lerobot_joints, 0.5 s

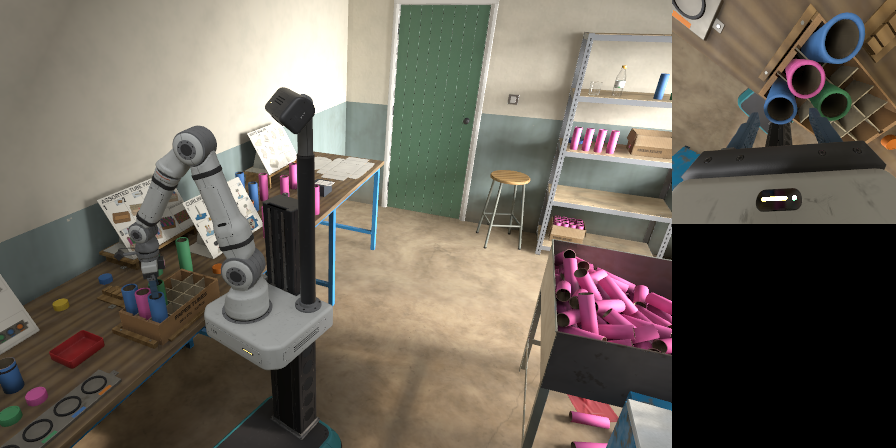R joints 66 11 138 0 31 -33, 195 -311 207, 0 -1 -100, -54 -84 1, 71. Torso joints 590. Base. Camera 837 917 1057, -73 -53 -43, -59 81 1
{"j1.pos": 66.4, "j2.pos": 11.0, "j3.pos": 137.6, "j4.pos": -0.2, "j5.pos": 31.2, "j6.pos": -33.4, "grip.pos": 65, "t1.pos": 590.3, "forward.pos": 0.0, "left.pos": 0.0, "turn_left.pos": 0.0}

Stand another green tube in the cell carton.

{"j1.pos": 83.3, "j2.pos": 14.5, "j3.pos": 127.4, "j4.pos": 0.0, "j5.pos": 37.9, "j6.pos": -50.5, "grip.pos": 69, "t1.pos": 590.3, "forward.pos": 0.0, "left.pos": 0.0, "turn_left.pos": 0.0}
